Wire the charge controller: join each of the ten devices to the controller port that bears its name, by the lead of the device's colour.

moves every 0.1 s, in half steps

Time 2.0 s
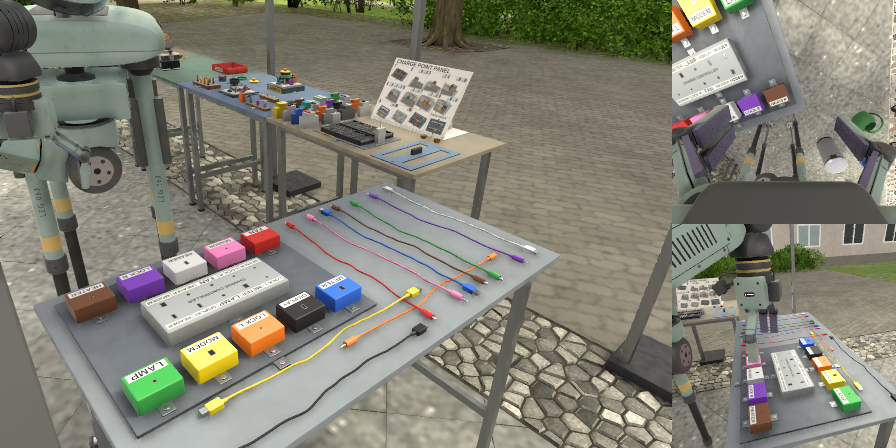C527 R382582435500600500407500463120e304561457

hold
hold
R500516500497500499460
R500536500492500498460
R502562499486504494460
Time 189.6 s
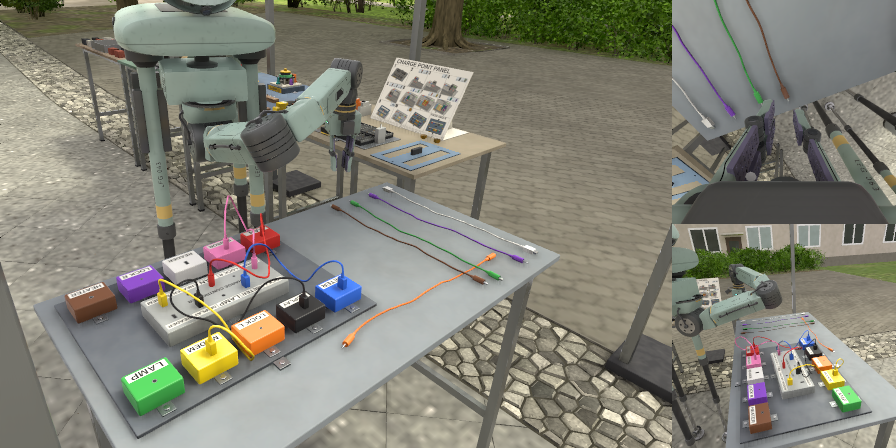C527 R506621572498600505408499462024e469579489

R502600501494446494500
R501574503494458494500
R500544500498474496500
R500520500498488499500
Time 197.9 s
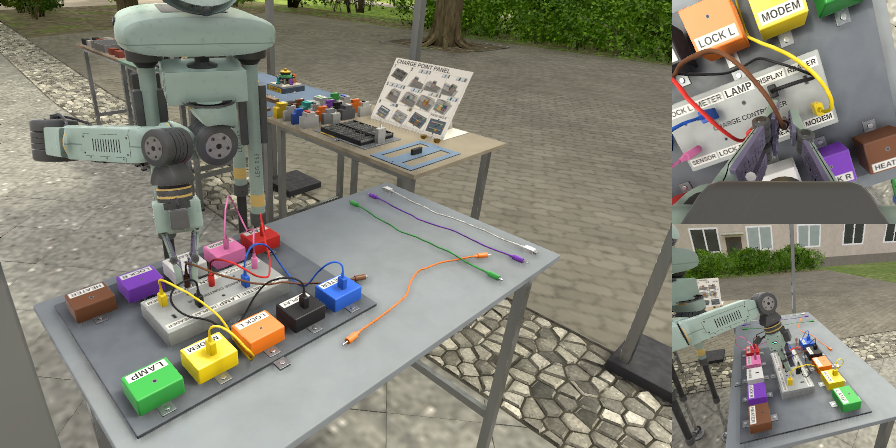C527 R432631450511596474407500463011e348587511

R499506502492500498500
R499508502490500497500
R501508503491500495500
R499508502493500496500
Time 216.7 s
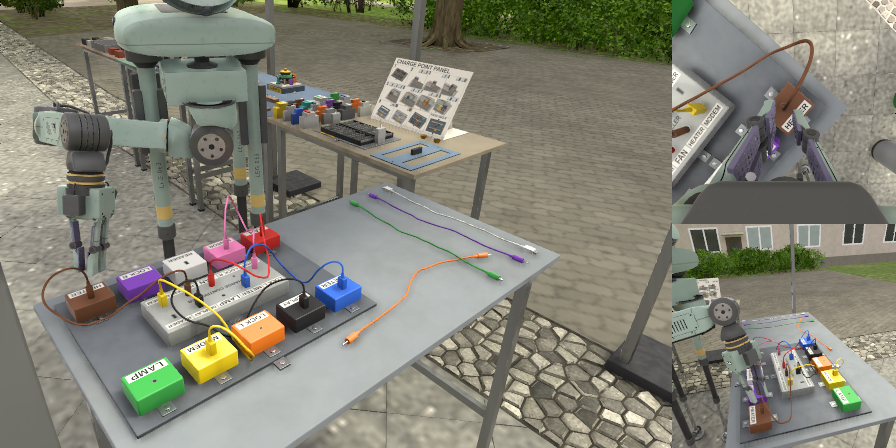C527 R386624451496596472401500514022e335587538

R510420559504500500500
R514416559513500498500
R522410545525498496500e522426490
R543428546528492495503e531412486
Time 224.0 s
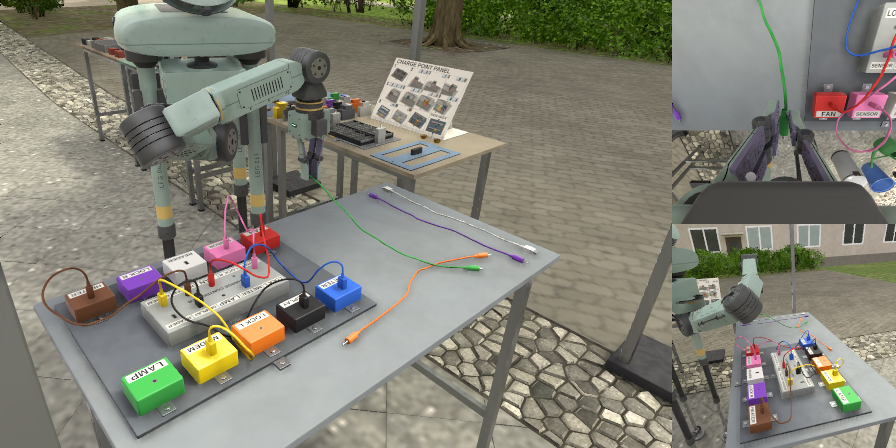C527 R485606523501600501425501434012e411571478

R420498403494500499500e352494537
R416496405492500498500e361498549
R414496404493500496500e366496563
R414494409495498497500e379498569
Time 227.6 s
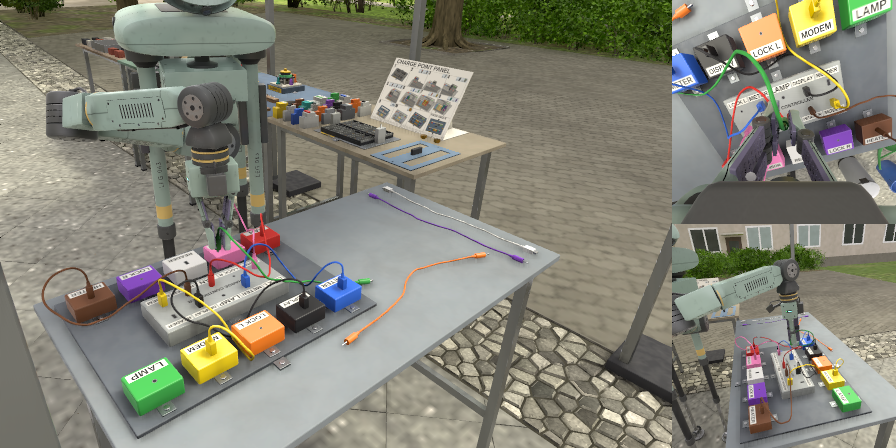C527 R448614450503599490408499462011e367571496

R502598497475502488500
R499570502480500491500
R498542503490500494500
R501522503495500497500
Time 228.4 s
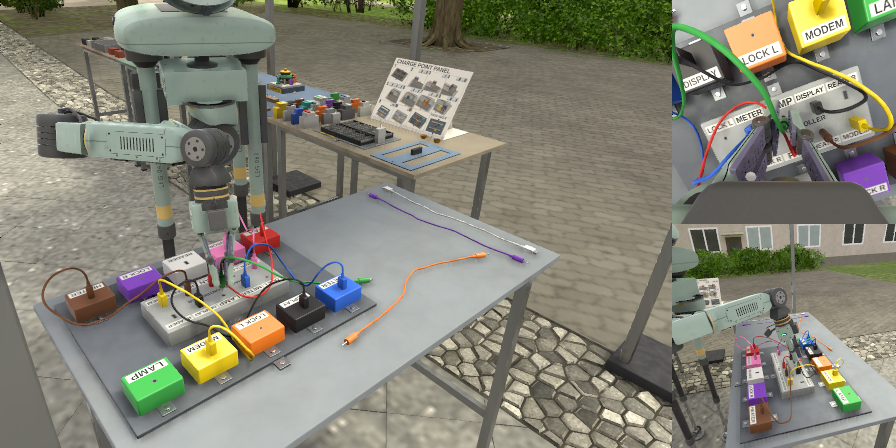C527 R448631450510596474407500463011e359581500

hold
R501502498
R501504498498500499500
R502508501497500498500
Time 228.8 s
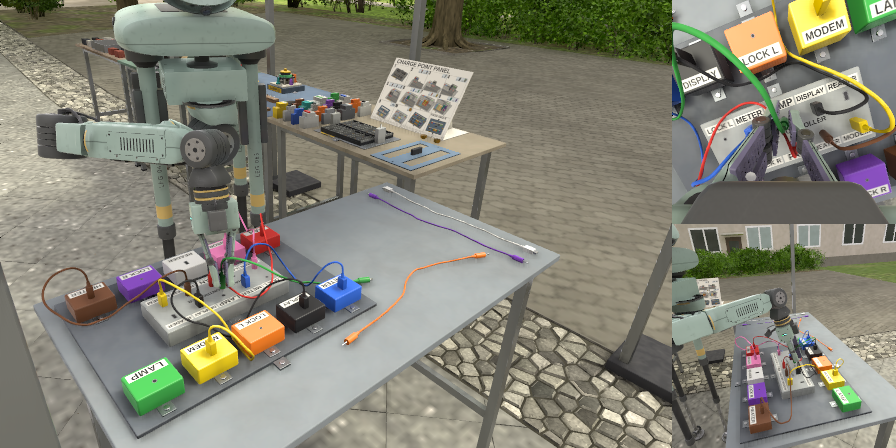C527 R449632450511596474407500463011e359581500

R501510503496500500500
R500510500496500500500
R500510500
R500512500
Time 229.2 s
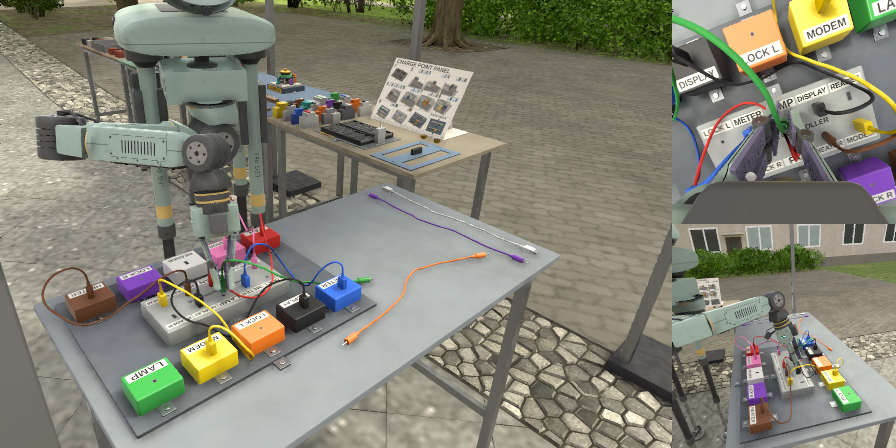C527 R449634450511595471407500463011e358582501

R500512500
R500514500
R500516500
R500518500
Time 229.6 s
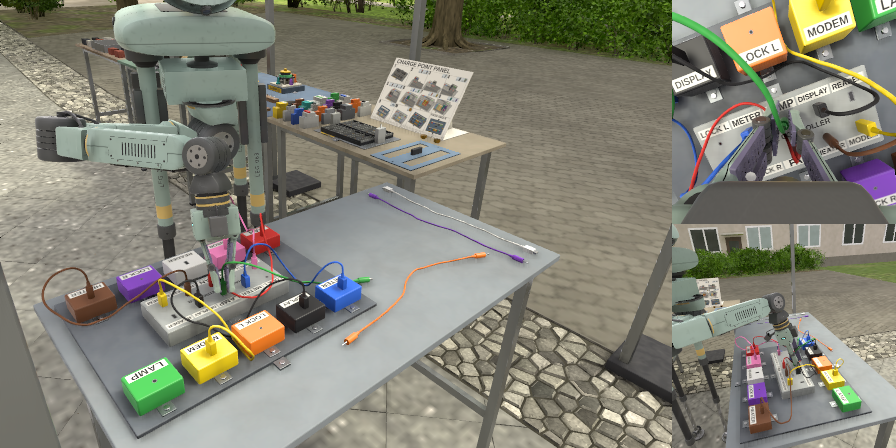C527 R449635450511595471407500463011e358583501

R500520500
R500522500
R500520500
R500520500
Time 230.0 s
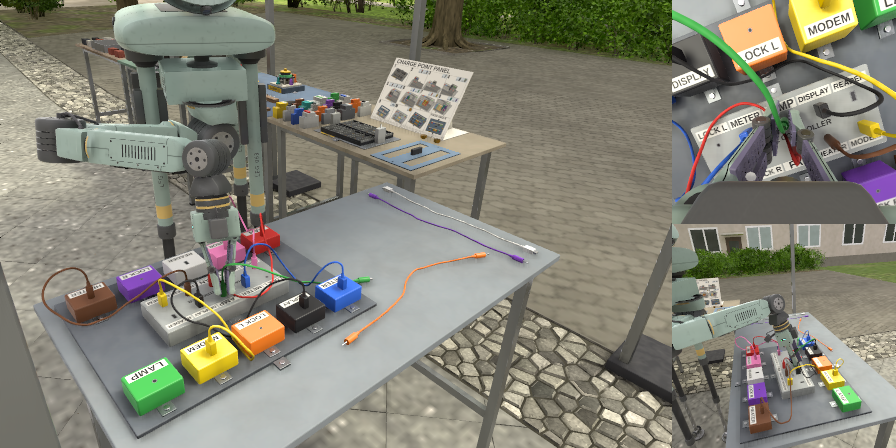C527 R449636450511595471407500463011e358583500

R500522500
R500526500
R501502498500500500500
hold
hold
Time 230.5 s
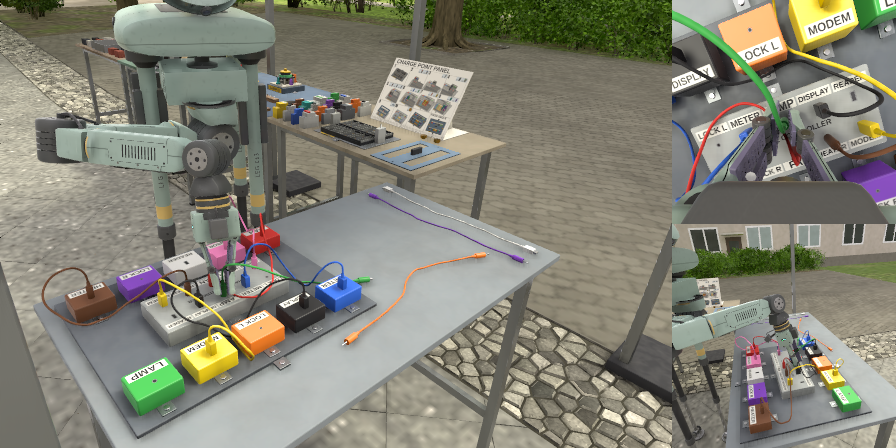C527 R449636450511595471407500463011e358583501

hold
R500502500500500500500
hold
hold
R500500500
R500498500
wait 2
R500498500500500500510
hold
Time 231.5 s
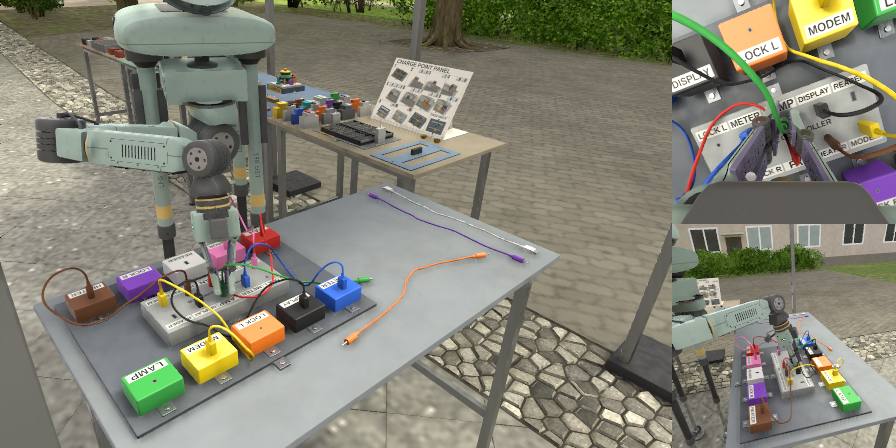C527 R449636450511595471407500463012e358583501

hold
hold
hold
hold
R501494503
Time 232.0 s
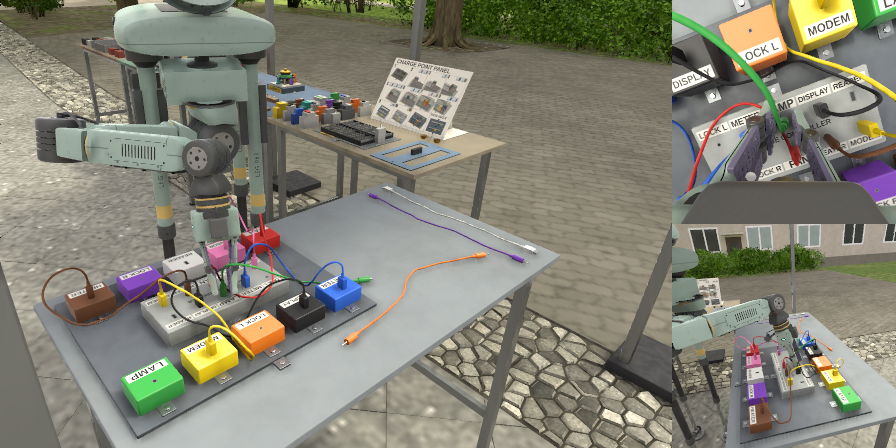C527 R449636450511595471407500463021e358583501

R499480506
R494460515
R488440528
R483430541
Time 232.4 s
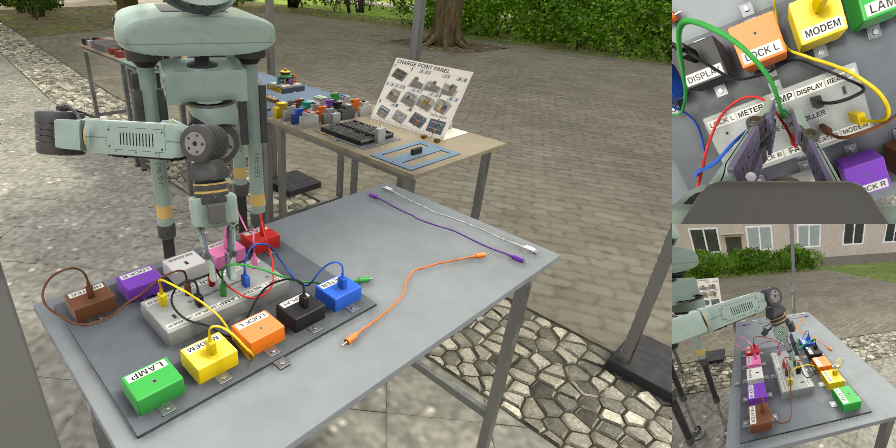C527 R447628453511595471407500463021e356579503

R480432551
R481446549
R487464534
R492482518
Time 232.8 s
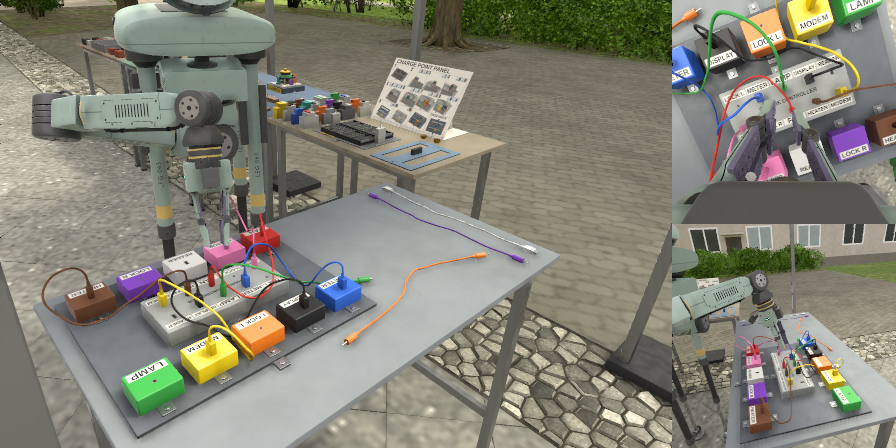C527 R444616463511595471407500463021e353574510

R498492508
hold
hold
R500500500
hold
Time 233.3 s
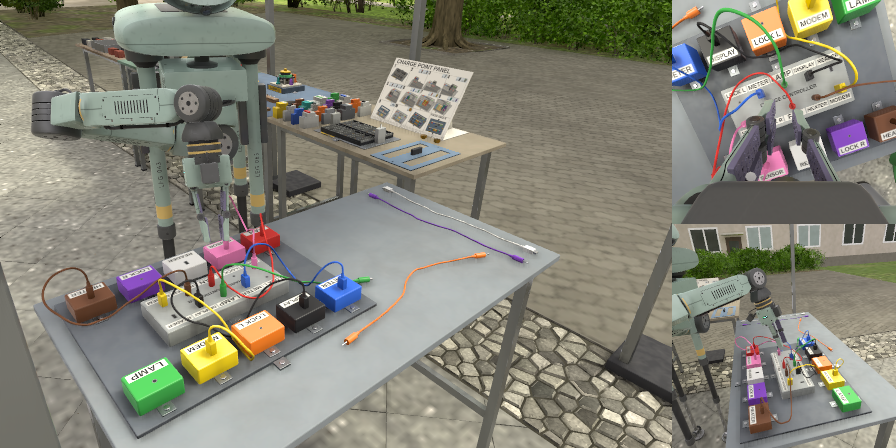C527 R443615464511595471407500463022e352573511

hold
R500486500503500502503
R500466500510500503500
R505438499519504507500
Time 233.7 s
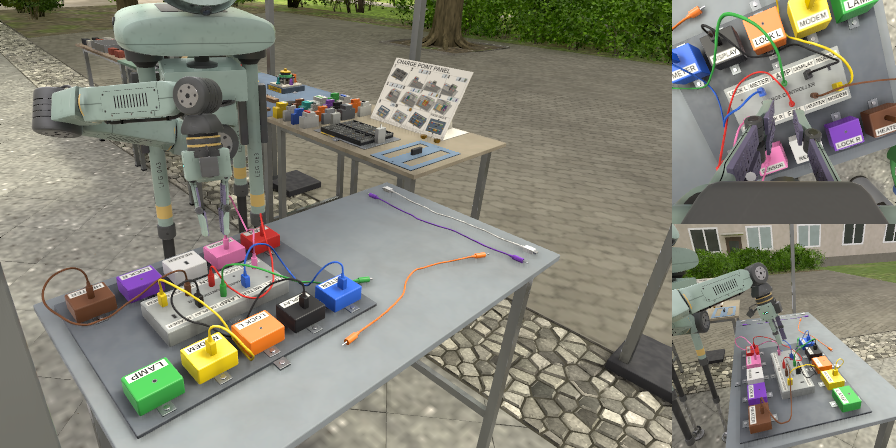C527 R443610464510597476407500464024e354571510

R517418498527510509500
R550426506533528510500
R580454514536548509500e608444438
R597486517534562506500e603474435
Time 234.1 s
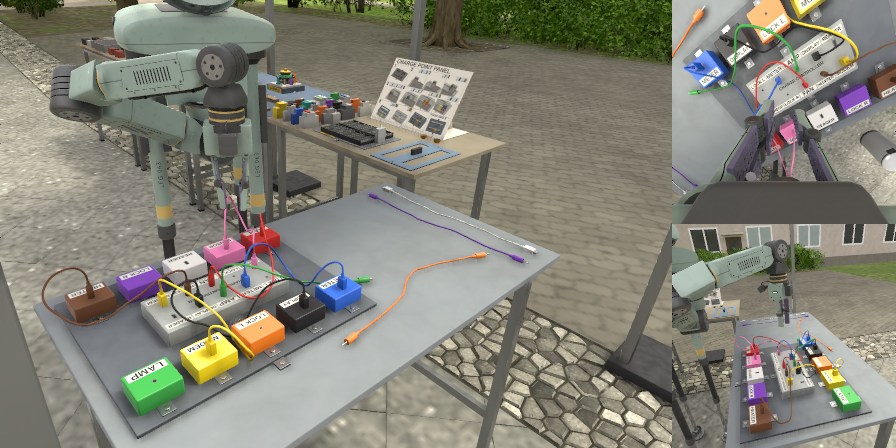C527 R456597466501600500401501489024e371559500

R605504519530568501500e593502436
R604510521523568497500e578510448
R604508523519568495500e568516458
R605504526513568494500e562518464
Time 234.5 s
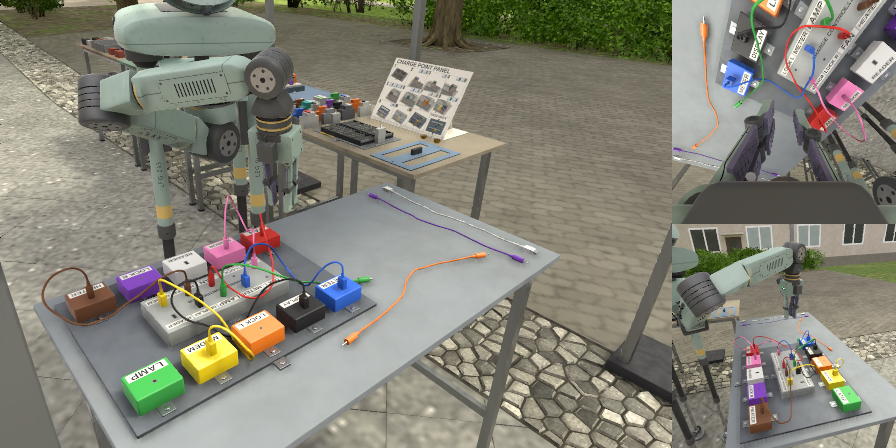C527 R479598470506599516408500540024e389560488

R605502526507570495500e560518468
R607496527501570498500e566510474
R610494529496570502500e581510475
R610500529493570505500e594504481
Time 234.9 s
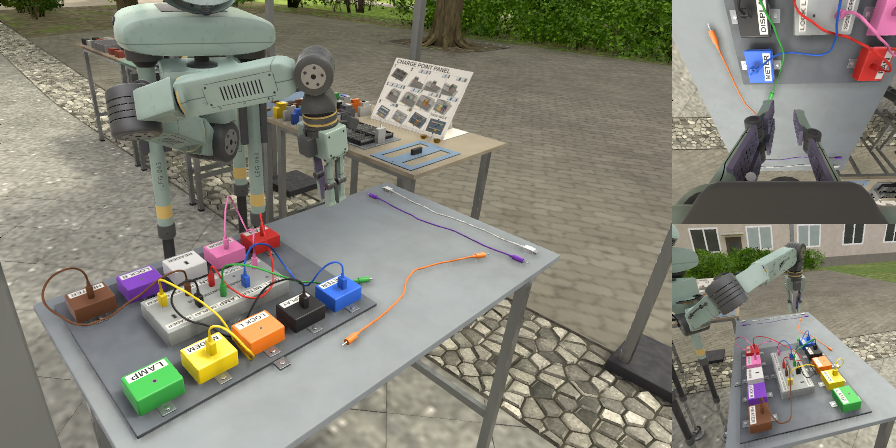C527 R502597477512599511439499579024e406562482

R602514527493566508500e594506485
R578552522493550508500e576512489
R549590512492530509500e548524489
R520612505495514509500
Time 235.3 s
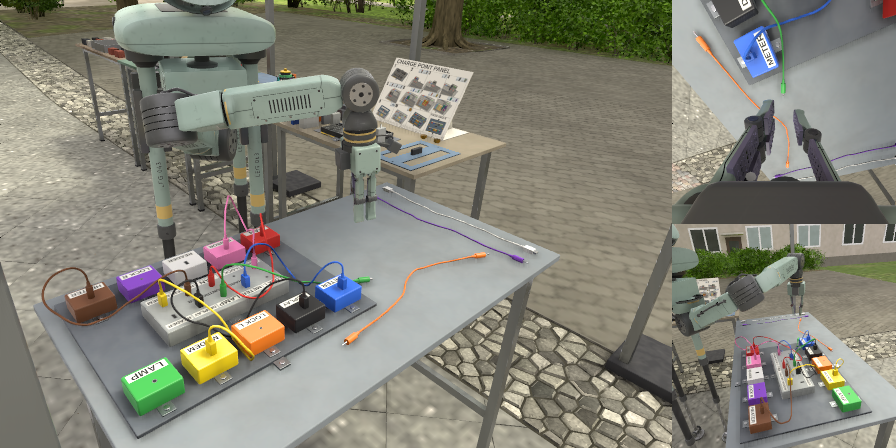C527 R516611480507600503468500595024e422565479

R506616501496504507500
R498614499498500508500
R500600500498500508500
R500574500497500505500
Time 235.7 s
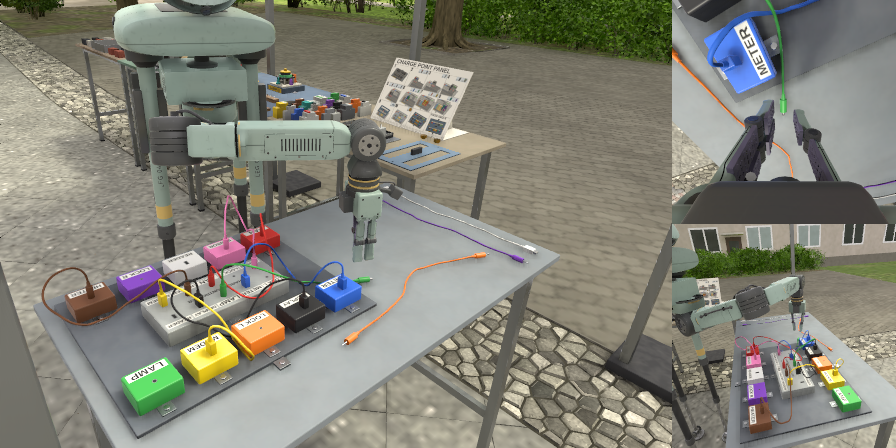C527 R517634481501600501468499595024e426573476

R500544500
R500520500
R499508502
hold
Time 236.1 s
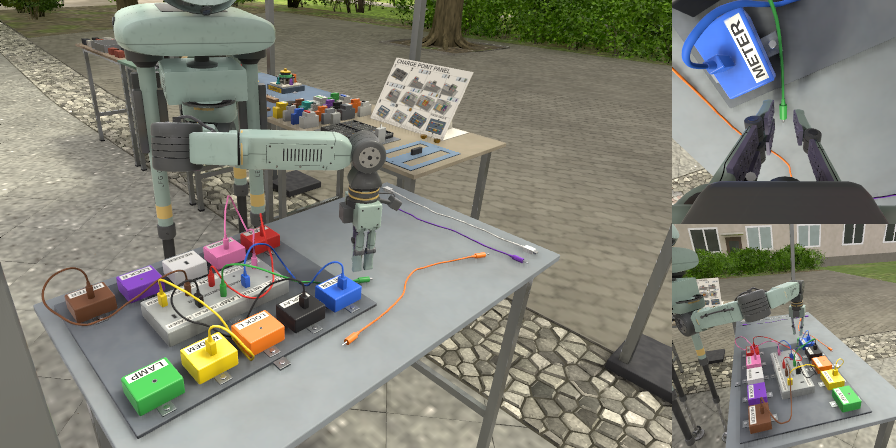C527 R517638481500600500468500595024e426576476

R498500499
hold
hold
R509512501499500502497
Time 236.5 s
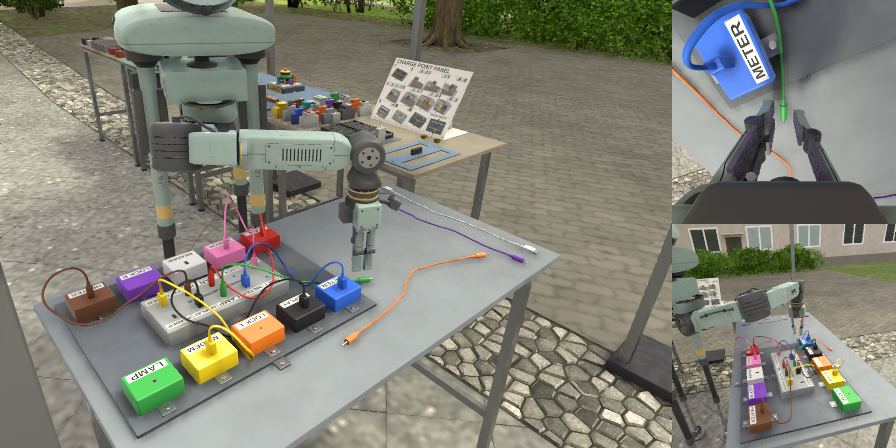C527 R517639481500600500468500595024e426576475

R513524501499498502500
R511536502
R502540501
R500536500
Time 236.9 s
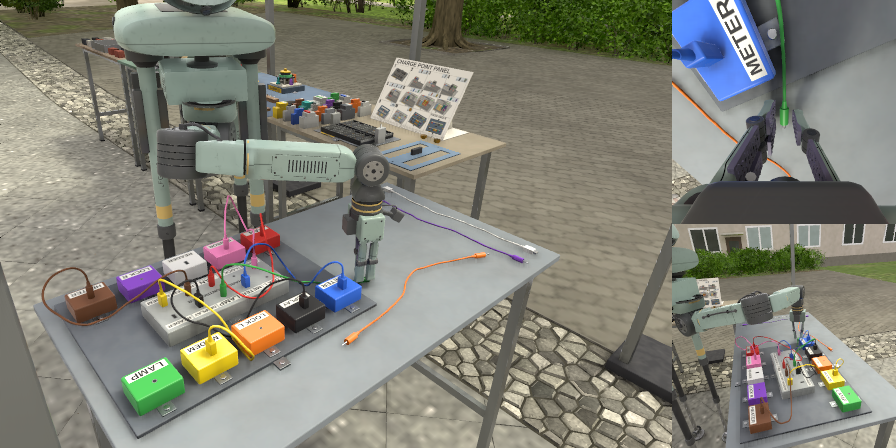C527 R518646481500600500467500595021e429579475

R500530500
R500518500
R500508500501500498488
hold
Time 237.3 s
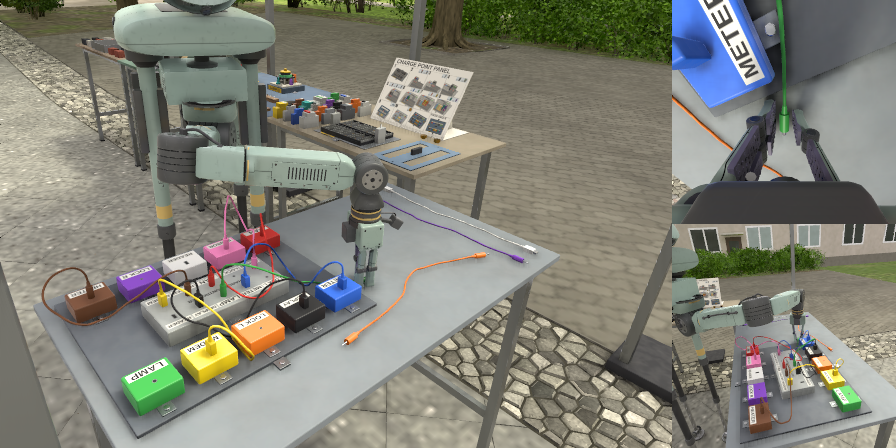C527 R518650481500600500467500595019e428581474

R500500500500500500500
hold
R500500500500500500495
hold
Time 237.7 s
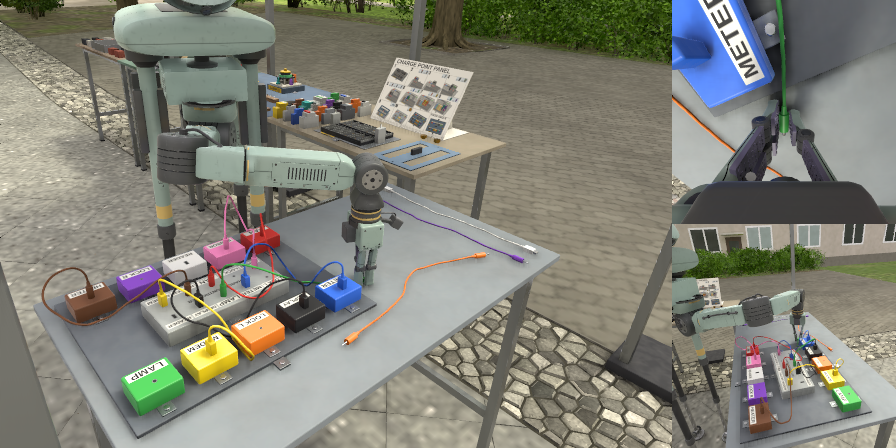C527 R518650481500600500467500595012e428581474

hold
hold
R499494509
R499490518
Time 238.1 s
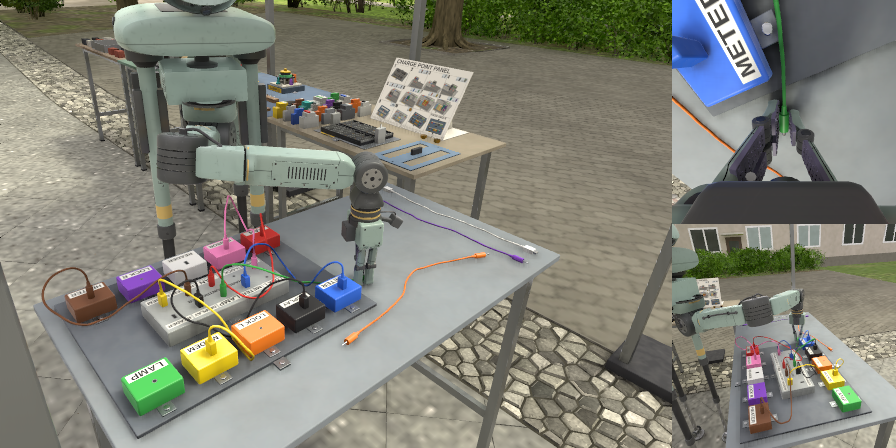C527 R518649482500600500467500595011e428581474

R499496522
R499506522500500500512
R498506515
hold
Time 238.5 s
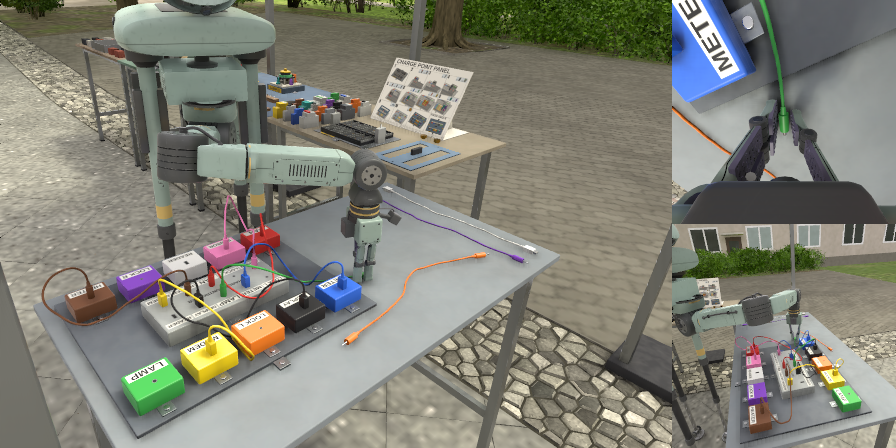C527 R518649486500600500467500595020e428580475

R500500500
hold
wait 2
R498492499500498500500
R497484498500494500500
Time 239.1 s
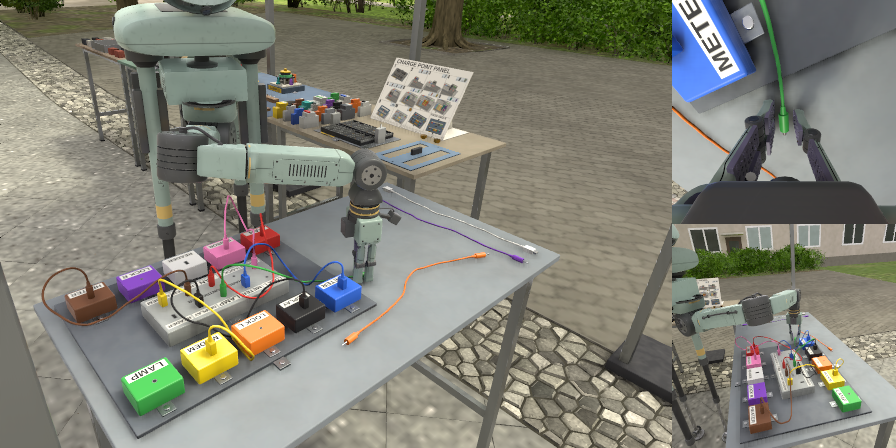C527 R518649486500600500467500594024e428580475

R493486496500492500500
R493498496499492502500
R497508498
R500514500
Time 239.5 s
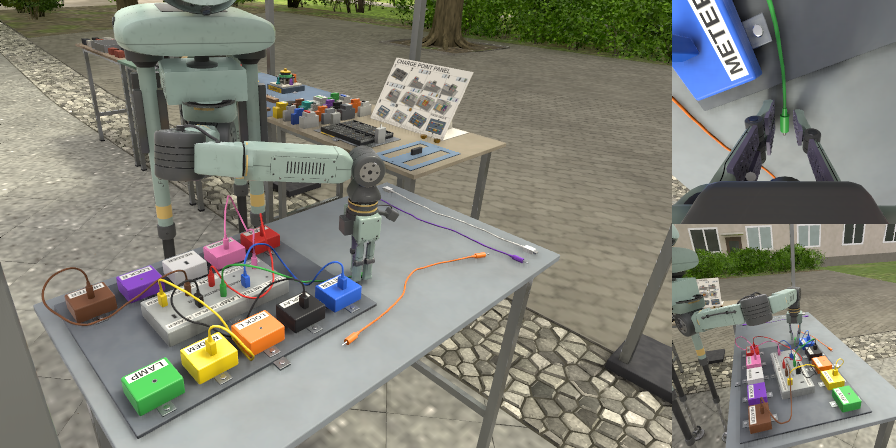C527 R517648485500600499462500593024e427580475

R500512500
R500506500500500500486
hold
hold
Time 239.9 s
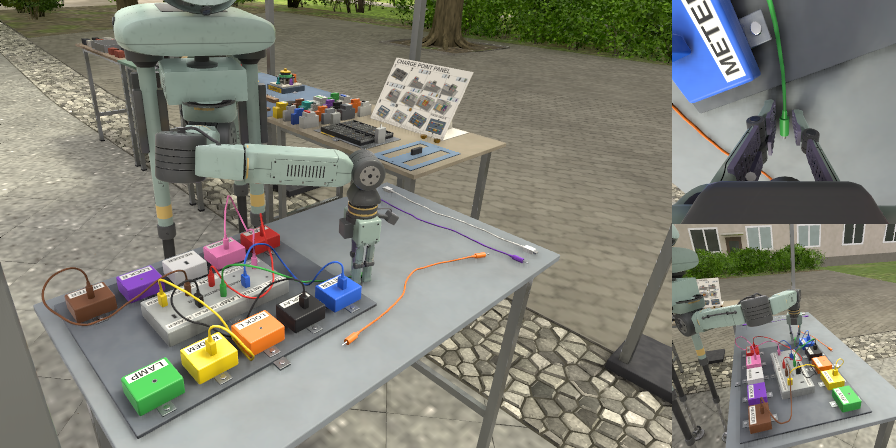C527 R517650485500600500462500593018e428581474

hold
hold
hold
R500484500
